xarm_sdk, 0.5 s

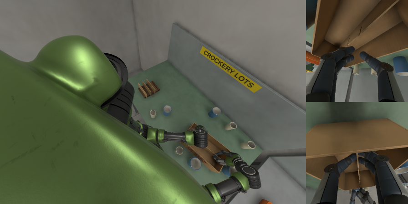R 417 -268 75, -10 37 -92, -99 -8 8, 0, tips 0 -8 145, 12 7 146, -12 8 146. L 423 -117 134, 20 -42 -89, 78 61 -12, 12, tips 0 15 145, 12 -14 147, -12 -14 147. Base. Camera 77 46 921, 33 34 -88, 72 -70 0
right.set_servo_cartesian([417.3, -267.8, 75.3, 175.1, 22.0, -87.3])
right.set_gripper_position(0)
right.move_thumb(0.0, -7.9, 145.0)
right.move_index(11.5, 7.3, 146.2)
right.move_middle(-11.5, 7.5, 146.2)
left.set_servo_cartesian([423.4, -116.9, 133.7, -172.6, 26.8, 131.6])
left.set_gripper_position(83)
left.move_thumb(0.0, 15.3, 145.4)
left.move_index(11.5, -14.2, 146.6)
left.move_middle(-11.5, -14.2, 146.5)
base.move(0.0, 0.0, 0.0)

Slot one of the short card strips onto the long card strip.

right.set_servo_cartesian([417.5, -267.8, 75.6, 175.1, 21.9, -87.3])
right.move_thumb(0.0, 1.8, 140.0)
right.move_index(11.5, -0.1, 142.8)
right.move_middle(-11.5, 0.7, 142.8)
left.set_servo_cartesian([442.6, 8.5, 138.7, -151.3, 27.5, 199.5])
left.set_gripper_position(82)
left.move_thumb(0.0, 15.2, 144.6)
left.move_index(11.5, -14.3, 146.6)
left.move_middle(-11.5, -14.3, 146.5)
base.move(0.1, 0.1, 0.0)
